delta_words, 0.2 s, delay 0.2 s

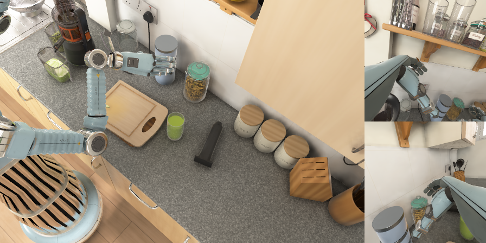R -40 897 789, 26 67 69, 96 -12 -25, 108, tips 16 22 127, 24 156 127, 7 156 127, -12 157 122, -28 156 102. L -315 666 962, 66 58 -49, -61 3 -79, 108, tips 16 -23 126, 25 -155 127, 7 -155 127, -11 -156 122, -28 -156 103. Camera 2094, 6 87 49, 100 -7 0

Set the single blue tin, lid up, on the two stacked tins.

done
